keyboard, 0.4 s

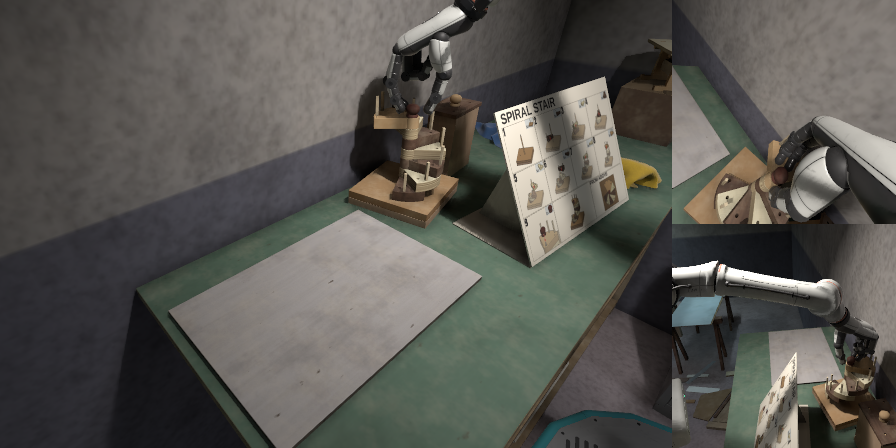R 169 263 840, 2 100 0, -90 1 44, 36, tips 21 38 176, 34 95 178, 9 95 178, -14 57 94, -31 56 84. Base. Camera 1349, 0 56 83, 100 1 0

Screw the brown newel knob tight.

> a1 w1 q28 x14 thumb 0 6 0 index 1 -7 0 middle 0 -5 0
